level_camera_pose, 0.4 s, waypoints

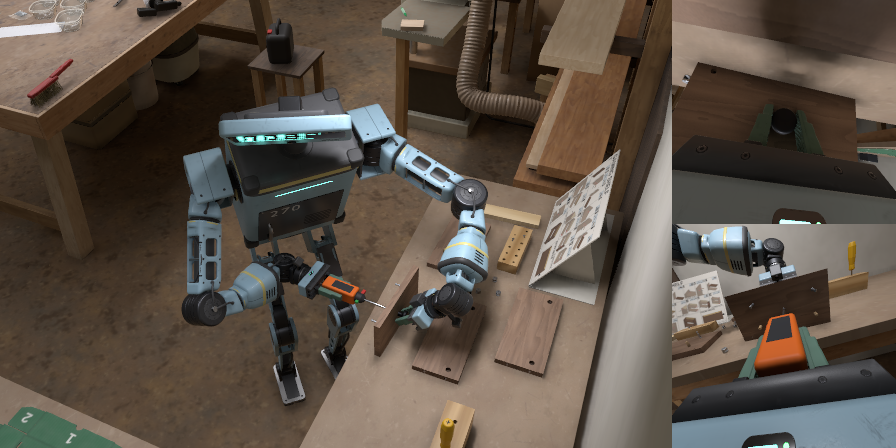R -55 1468 1299, 86 -2 -51, -51 1 -86, 42. L 116 1471 1198, -60 72 35, -50 0 -87, 30. Base. Camera 2312, -3 68 73, 100 5 0
R486867575586498449449501414042 L529868550440572535450500413030 B500500500

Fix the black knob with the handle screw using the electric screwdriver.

R485867575586499449449501414032 L529867550439571535450500414000
